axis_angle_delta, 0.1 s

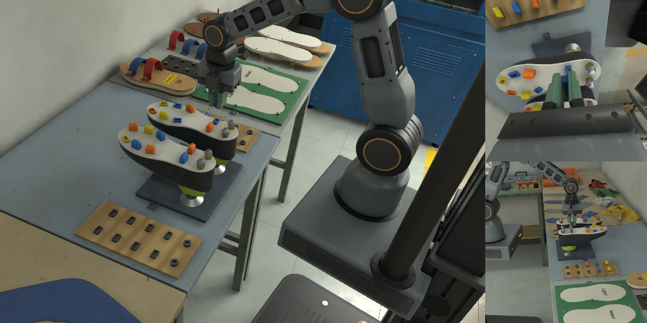R 488 16 208, -1 0 -100, -98 -19 1, 11. Base. Camera -41 811 830, 36 -67 -65, -83 -55 10

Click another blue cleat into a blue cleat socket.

position: -0.5 1.0 -0.8; rotation: 0.89 0.46 -0.03 0.3; gripper: 0.0
base: 0.0 0.0 0.0
